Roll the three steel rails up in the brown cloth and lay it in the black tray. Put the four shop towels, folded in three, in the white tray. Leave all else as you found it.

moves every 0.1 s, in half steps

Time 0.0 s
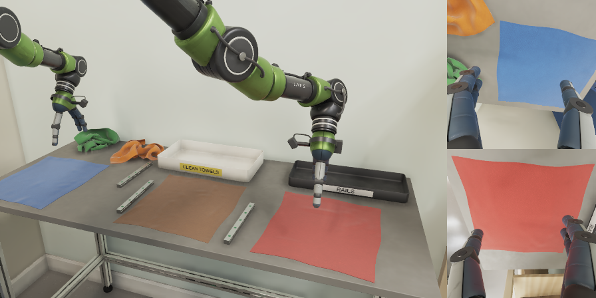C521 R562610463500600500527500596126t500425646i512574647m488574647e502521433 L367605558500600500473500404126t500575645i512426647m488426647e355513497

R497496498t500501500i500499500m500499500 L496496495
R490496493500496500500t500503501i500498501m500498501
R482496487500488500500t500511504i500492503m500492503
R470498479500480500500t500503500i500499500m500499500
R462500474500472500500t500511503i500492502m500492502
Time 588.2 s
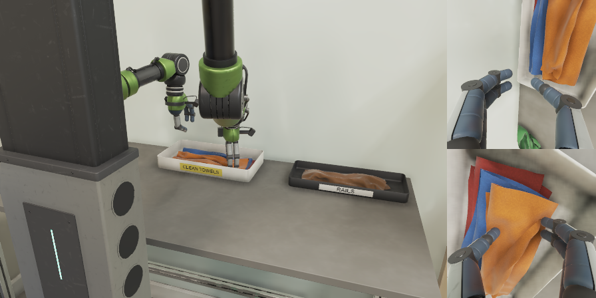C521 R508633557500600498514498401065t500456645i512539647m488538647e501549459 L468603579521583552469556423030t500524646i512477647m488477647e410550495

Rt500502500
Ri500498500
Rm500499500
hold
L499498497498496499500
L499500497496488499500
L501500498493480500500t500499500i500501500m500501500
L501500498490476500500
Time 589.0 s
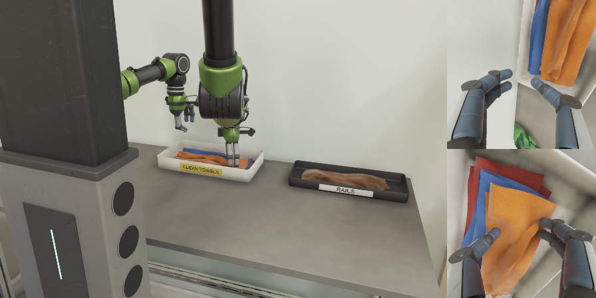C521 R508633557500600498514498401063t500457645i512537647m488536647e501549459 L468603579518584551474554420030t500524646i512477647m488477647e410549495

R499500497 L501500498488472499500
L501502498486470500500
L501502498486466500500
L501502498486466500500
L501502498486464500500t500499500i500501500m500501500
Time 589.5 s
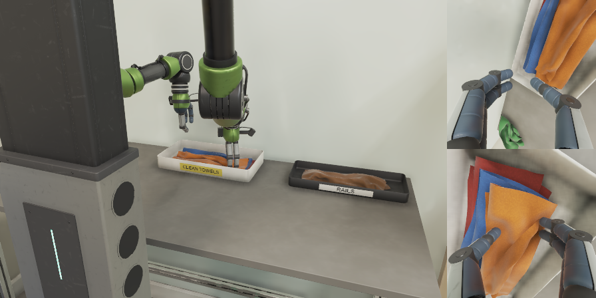C521 R508633557500600498514498401063t500457645i512537647m488536647e501549459 L468604579508588546491547412028t500523646i512478647m488478647e413548499

L501502498484462499500
L503504499484462499500
L503504499484460499500
L504506498484460499500t500499500i500501500m500501500
L504506498483458500500
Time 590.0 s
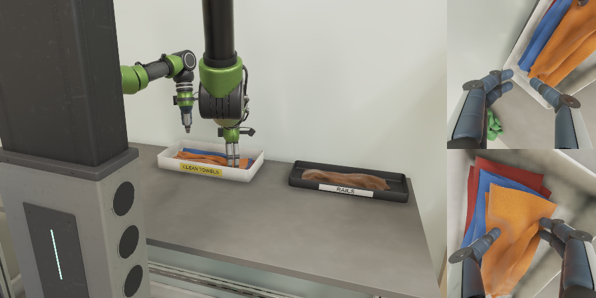C521 R508633557500600498514498401063t500457645i512537647m488536647e501549459 L469605579498593537515537408026t500522645i512479647m488479646e416546504

L504506498481456499500t500498500i500502500m500502500
L503506499481456499500t500499500i500501500m500501500
L503506499482454497500
L503506499484454499500
L504508498488452496500i500501500m500501500
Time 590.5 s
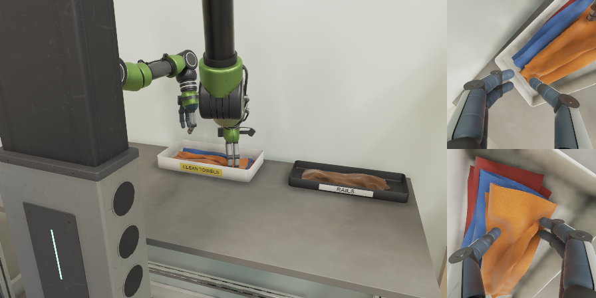C521 R508633557500600498514498401063t500457645i512537647m488536647e501549459 L469607579489597524543526413024t500521645i512480647m488480646e418544509

L505510496492452497500
L507510497495450497500t500498500i500502500
L508510496498450496500t500494498i500504499m500504499
L509512494498448496500t500498499i500502499m500502499
L509512494498448496500t500501500i500500501m500501500
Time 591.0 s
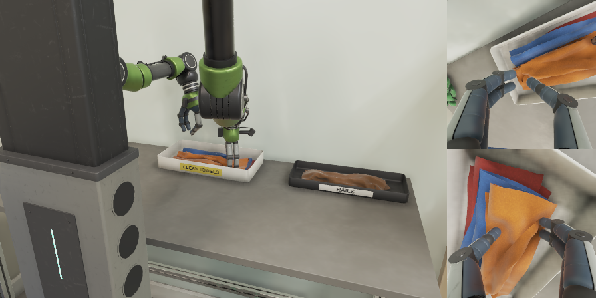C521 R508633557500600498514498401063t500457645i512537647m488536647e501549459 L471609578484597516570522432017t500517644i512483646m488483646e419543510

L511514495498448496500t500500501i500501500
L513514495498450496500t500496499i500504499m500503499
L513514495498450496500t500499500i500502499m500501500
L512516494498450496500t500501501i500499501m500500501
L512516494498450496500t500501501i500499501m500499501
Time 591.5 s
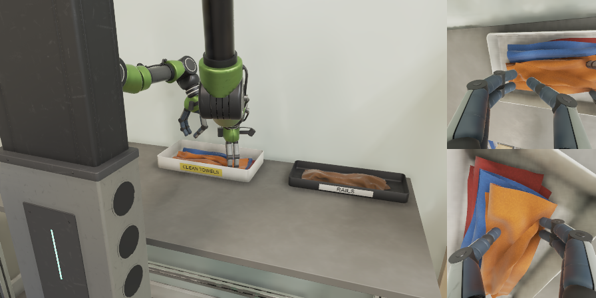C521 R508633557500600498514498401063t500457645i512537647m488536647e501549459 L473612578482598508589520459017t500517645i512484646m488483646e418544509

L512518494499450497500t500496498i500503499m500503499
L513518495499452497500t500499500i500501500m500501500
L511518495499452497500
L511518495500454500500t500501500i500500501
L511520495499454502500t500501500i500499500
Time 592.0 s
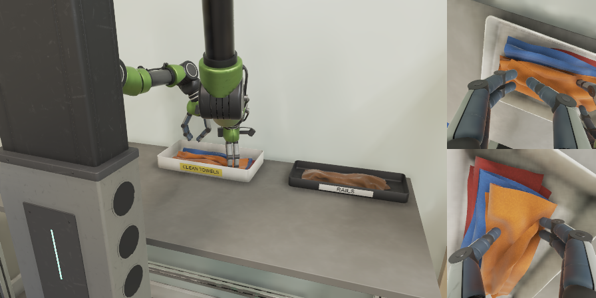C521 R508633557500600498514498401063t500457645i512537647m488536647e501549459 L475616577481598502598519489015t500516645i512485647m488484646e418544508

L512520494501456503500t500500501i500500501m500501500
L512522494499458504500t500500501i500499500
L512522494499460504500t500499500i500502500
L511524495501460506500i500501500
L511524495501462506500
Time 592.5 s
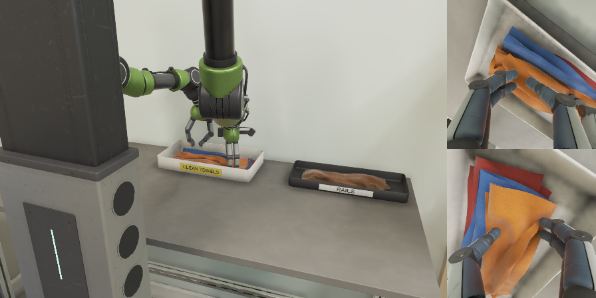C521 R508633557500600498514498401063t500457645i512537647m488536647e501549459 L477620576479598495596522516013t500516645i512485647m488485646e420543508

L511524495501462506500
L509524494499464504500m500501500
L509522494499466504500
L508522496499468504500
L508520496501472503500
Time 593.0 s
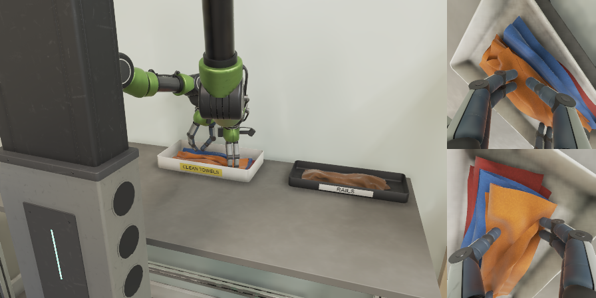C521 R508633557500600498514498401063t500457645i512537647m488536647e501549459 L479625575477597489589525538013t500516645i512485647m488486646e423542510

L508516496501476503500
hold
L502504497
hold
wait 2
L498502499t500499500i500502499m500501500
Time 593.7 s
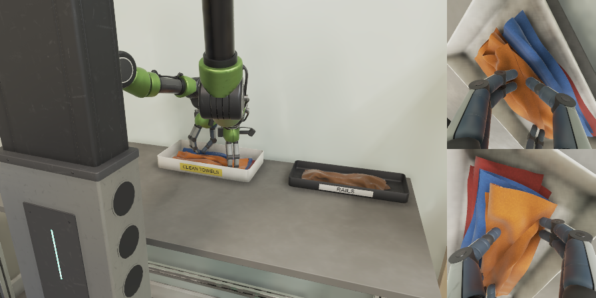C521 R508633557500600498514498401063t500457645i512537647m488536647e501549459 L480627575477597488585526545013t500516645i512485647m488486646e425541511

L500506500t500496499i500504498m500503499
L502508501t500501500i500501499m500499500
L503510502t500498499i500503499m500502499
L505510503t500499501i500501501m500502501
L505512503t500497501i500503501m500504501
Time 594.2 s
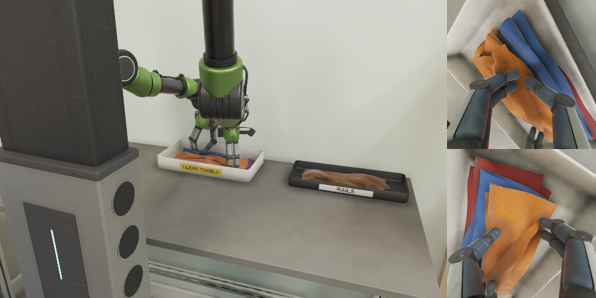C521 R508633557500600498514498401063t500457645i512537647m488536647e501549459 L481629575477597488585526545008t500513645i512489646m488488646e426540512

L503512502t500497501i500503501
L503510502t500495500i500505500m500505500
Lt500495500i500505500m500506500
L500502500t500495500i500505500m500506500
Lt500495500i500505500m500506500
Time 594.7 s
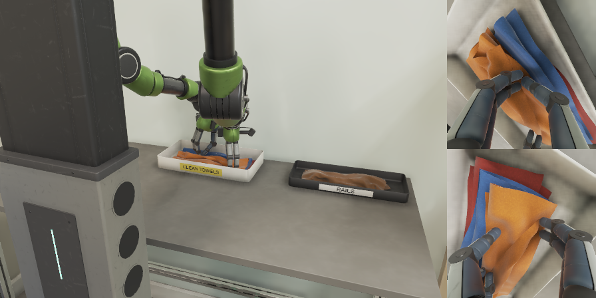C521 R508633557500600498514498401063t500457645i512537647m488536647e501549459 L482631576477597488585526545000t500507646i512494647m488494647e428539514

L498500499t500495500i500505500m500506500
Lt500498499i500502499m500502499
Lt500494497i500505498m500506497
Lt500492496i500506497m500507496
Lm500507497
hold
L499500497m500506498
L499502497
L499504497
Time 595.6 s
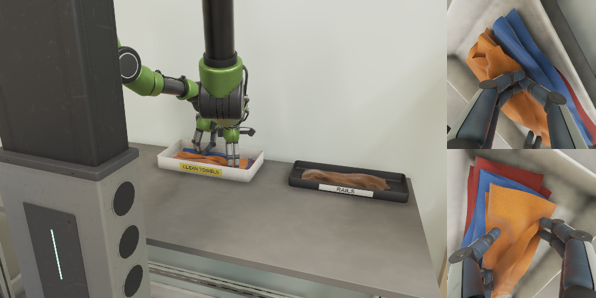C521 R508633557500600498514498401063t500457645i512537647m488536647e501549459 L482631576477597488585526545000t500505645i512497647m488498647e428539514

L498504499
L498504499
L498504499
L498504499
L498504499
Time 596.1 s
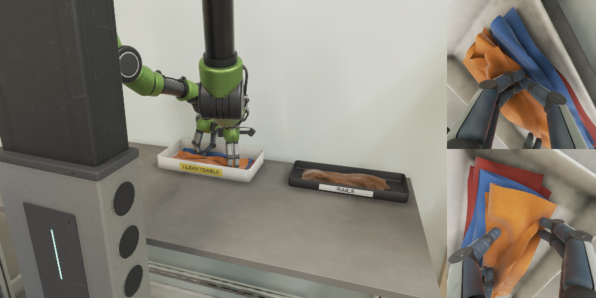C521 R508633557500600498514498401063t500457645i512537647m488536647e501549459 L481632576477597488585526545000t500504645i512497647m488498647e428538515

L499504497
L499506497
L499506497
L498498499t500494498
hold
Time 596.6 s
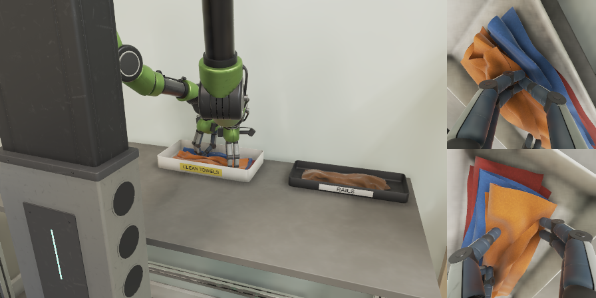C521 R508633557500600498514498401063t500457645i512537647m488536647e501549459 L482633576477597488585526545000t500504645i512497647m488497647e429538515

hold
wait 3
L498500496
L496498495501500498500t500495498i500504499m500505498
L492498494t500499499i500501499m500501499
L490498493502500497500t500507500i500493500m500492499
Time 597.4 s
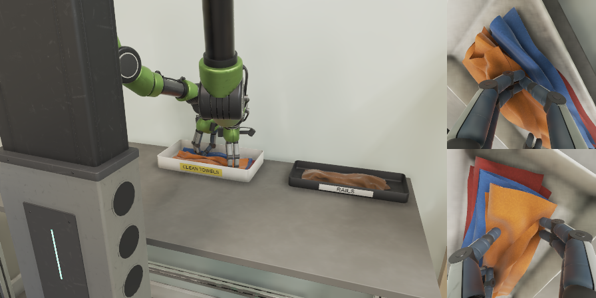C521 R508633557500600498514498401063t500457645i512537647m488536647e501549459 L481632576478597488585525545000t500505646i512497647m488497647e428538514

L489498492502500497500t500503500i500497500m500496499
L490498493503500495500t500511500i500490500m500490500
L493498493t500506500i500496500m500496500
L495500494502500497500t500510500i500494500m500494500
L498500496502500497500t500508500i500496500m500496500
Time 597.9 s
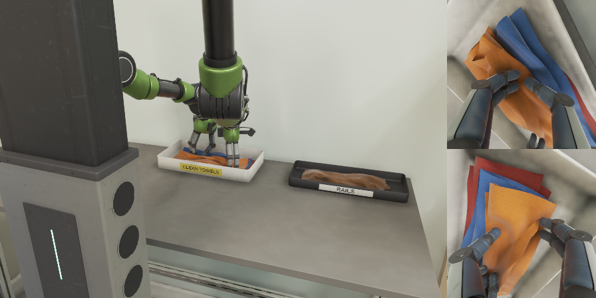C521 R508633557500600498514498401063t500457645i512537647m488536647e501549459 L480632575480597490586523546007t500513645i512488647m488489646e425541511

L497500498502500494500t500509500i500496500m500495500
L495500497503500492500t500510501i500495500m500495500
L493500495503500492500t500509501m500496500
L492500494506500492500t500509501i500495500m500495500
L492500494506500492500
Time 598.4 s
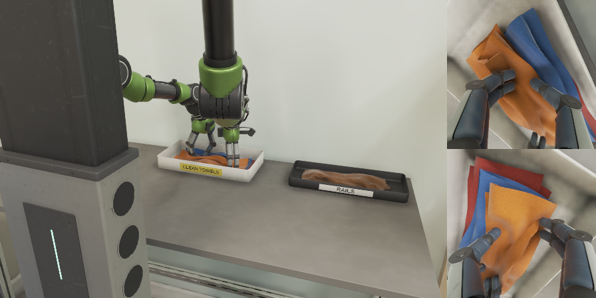C521 R508633557500600498514498401063t500457645i512537647m488536647e501549459 L479632575485599492587517546025t500524645i512481647m488482646e422543509

L492500494505500493500t500508501i500496500m500496500
L492500494505500493500
L492502494502500494500t500507501i500496500m500496500
L492502494502500494500
L493500495t500506501i500496500m500495500
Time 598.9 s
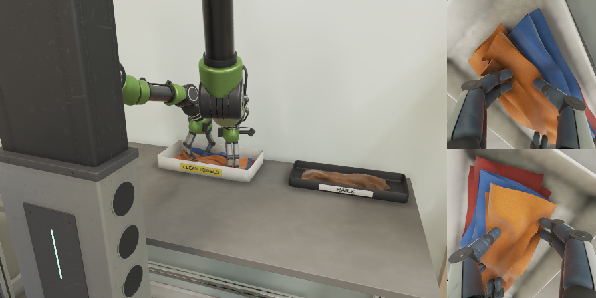C521 R508633557500600498514498401063t500457645i512537647m488536647e501549459 L478632574489599494588512546035t500529645i512477647m488477646e418545505

L493500495502500497500
L493500495502500497500t500506501i500496500m500496500
L493502495502500497500
L493502495t500506501i500496500m500496500
L493502495502500497500
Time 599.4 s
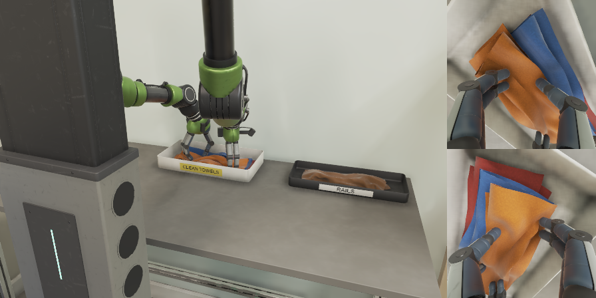C521 R508633557500600498514498401063t500457645i512537647m488536647e501549459 L477632574491600496588510547044t500533646i512472647m488472646e416546503

L493502495t500507501i500495500m500496500
L492502494i500495500
L492500494501500498500t500508500i500493500m500496500
Li500494500
L493502495t500507500i500493500m500496500
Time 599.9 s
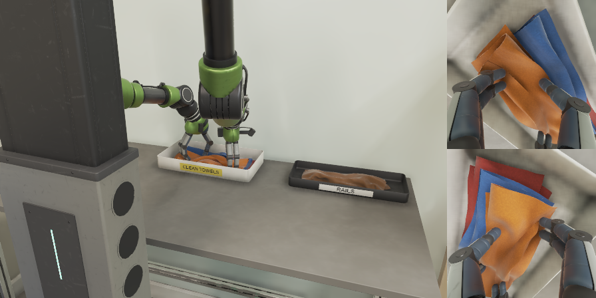C521 R508633557500600498514498401063t500457645i512537647m488536647e501549459 L476632573493600497588508547055t500539646i512466647m488467646e415547501

L493502495501500498500i500494500
L492502494t500506500i500493500m500495500
Li500494500
L492500497
Lt500503500m500499500
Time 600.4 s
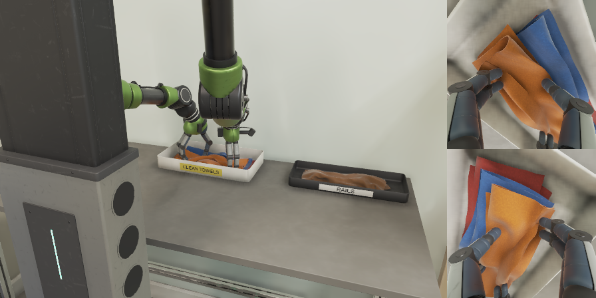C521 R508633557500600498514498401063t500457645i512537647m488536647e501549459 L475632572494600497588507547064t500543646i512461646m488462646e413548500

Lt500497500i500502500m500504500
L497502498t500489499i500508500m500508500
Lt500483498i500513499m500512499
Li500512499m500511499
Li500509499m500508499
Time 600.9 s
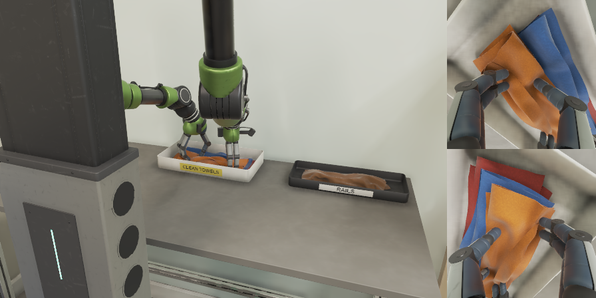C521 R508633557500600498514498401063t500457645i512537647m488536647e501549459 L474633572494600497588507547037t500528644i512472645m488474646e413548500

Lt500496500i500506500m500505500
hold
Lt500500501i500502501
L500500500
hold
hold
Lm500500501
Lt500501501
hold
hold
Lm500501500
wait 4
L503498499495500507500
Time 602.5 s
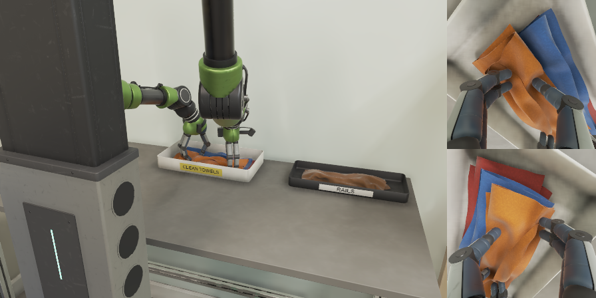C521 R508633557500600498514498401063t500457645i512537647m488536647e501549459 L474633573494600497588507547032t500526645i512476646m488478647e413548500

L504496501493500514500m500499500
L504494501493500514500t500500501i500499500m500498500
Lt500502500i500496500m500495500
L498498499499500502500t500503500
L493500495t500505500i500496500m500496500
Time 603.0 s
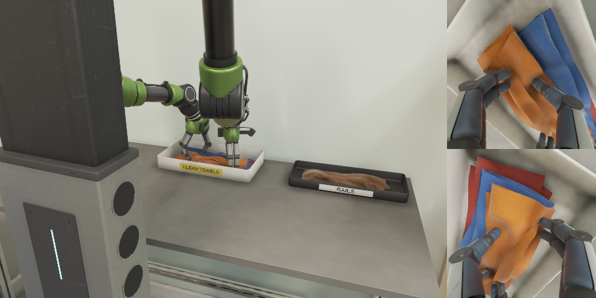C521 R508633557500600498514498401062t500457645i512537647m488536647e501549459 L475632573487599494588514546036t500527645i512473646m488474647e416546503

L492500494501500496500t500506500i500497500m500496500
L492498494t500507500i500496500m500496500
L492498494502500497500t500508500i500496500m500495500
L492498494502500497500t500508500i500496500m500496500
L492500494502500497500t500508500i500495500m500496500
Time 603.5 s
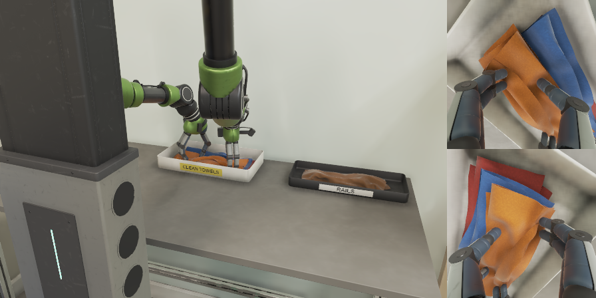C521 R508633557500600498514498401062t500457645i512537647m488536647e501549459 L473632572490599494588512546050t500535645i512469646m488468647e414547501

L492500494503500495500t500508500i500495500m500495500
L492500494503500495500t500507500i500495500m500495500
L492500494503500495500t500507500i500494500m500494500
L492500494503500495500t500506500i500494500
L492500494t500506500i500492500m500495500
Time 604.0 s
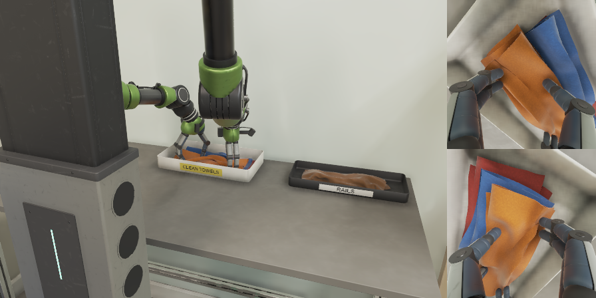C521 R508633557500600498514498401062t500457645i512537647m488536647e501549459 L472632571493600496588508547066t500545645i512462646m488461647e412548498

L492502494501500496500i500492500
L492500494501500496500t500505500i500493500m500495500
L492500494501500496500i500497500
L492500494502500497500
L493500495502500497500t500501500i500501500
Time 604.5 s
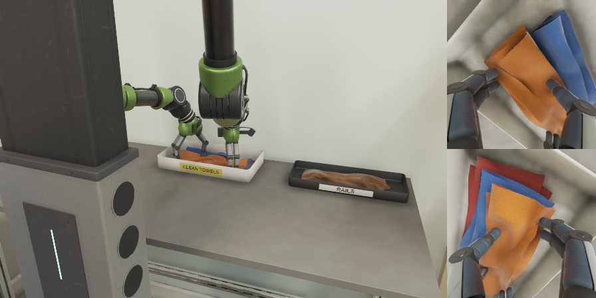C521 R508633557500600498514498401062t500457645i512537647m488536647e501549459 L471632571495600497588505547078t500550645i512454646m488456647e410549496

Lt500496500i500504500m500504500
Lt500488500i500508500m500508500
Lt500482499i500512500m500513499
hold
Lt500491499i500509499m500508499
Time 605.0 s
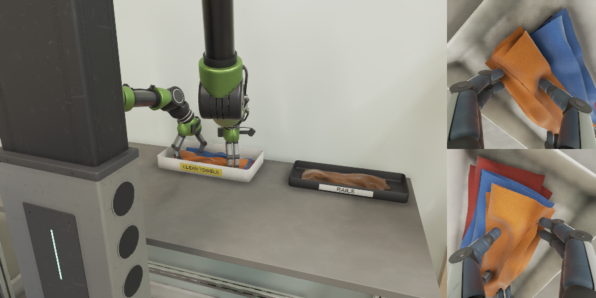C521 R508633557500600498514498401062t500457645i512537647m488536647e501549459 L470632570496600498588504547054t500536645i512464646m488467646e409549496

Lt500495500i500507500m500506500
hold
hold
hold
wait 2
R500488500t500501500 L500488500t500499500
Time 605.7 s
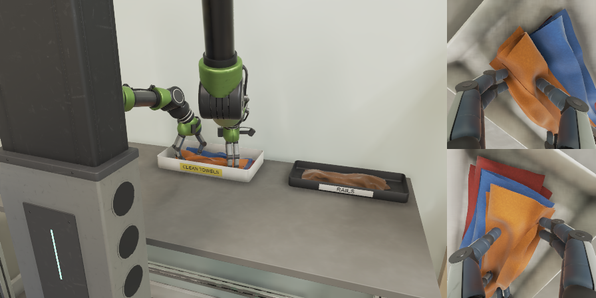C521 R508633557500600498514498401062t500457645i512537647m488536647e501549459 L470632570496600498588504547044t500533645i512470646m488472646e409549496

R502476501t500502500i500501500m500501500 L499476502t500502501i500498500m500496501
R501464503i500502500m500502500 L501464503t500504501i500494500m500492501
R501456503t500503500 L501456503i500495500
R500452500 L499452502i500496500m500495500
R502448497t500504500i500498500m500499500 L496448499t500500499i500499500m500499500
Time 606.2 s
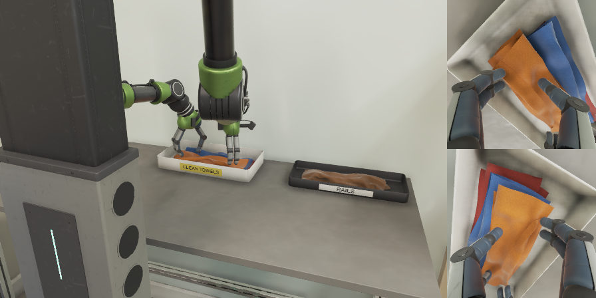C521 R509626557500600498514498401061t500460645i512538647m488538647e501550457 L470625571496600498588504547054t500536646i512465646m488465647e409550495

R508444491i500497500m500497500 L487442501t500499500
R517440483t500503500i500497500 L477438501t500499500
R525440474t500502500 L469438503t500495500i500504500m500504500
R528442466t500505499i500496499m500496499 L462440503t500498500i500503500m500503500
R529446462500496500500t500501500i500499500m500499500 L458448498499504502500t500495499i500504500m500504499
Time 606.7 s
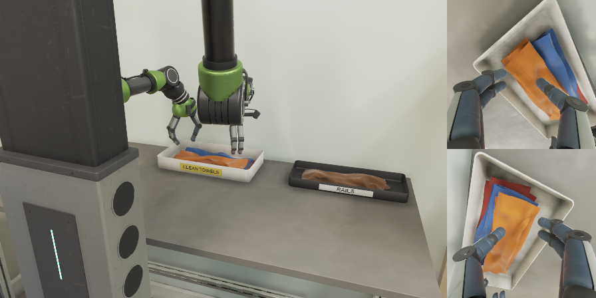C521 R512615554500600498514498401051t500465645i512534646m488534646e501551453 L466614572497600498588504547048t500533645i512468646m488468647e406550492

R527454458498490499500t500504500i500496500m500496500 L457454492499508502500t500499500i500502500m500502500
R522458454497484498500 L455460484501512503500t500496499i500503499m500503499
R517464448496480499500i500498500m500498500 L454466475501514503500t500501500i500500501m500500501
R513468443496478499500t500502500i500498500m500498500 L452470464498514503500t500497500i500503500m500503500
R508472440496478499500t500503500i500498500m500498500 L449474457498514503500t500501500i500499500m500500501
